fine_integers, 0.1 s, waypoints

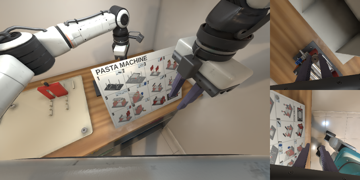R 301 -140 231, 0 0 -100, -95 -32 0, 37. L 573 50 116, 0 0 -100, -99 14 0, 24. Base. Camera 145 -1 490, 61 -1 -80, -2 -100 0
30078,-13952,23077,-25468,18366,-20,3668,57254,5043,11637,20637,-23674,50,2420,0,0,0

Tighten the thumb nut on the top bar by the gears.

30047,-13958,23049,-25613,18229,3,3668,57251,5069,11751,8456,-30248,31,16,-2,0,-6
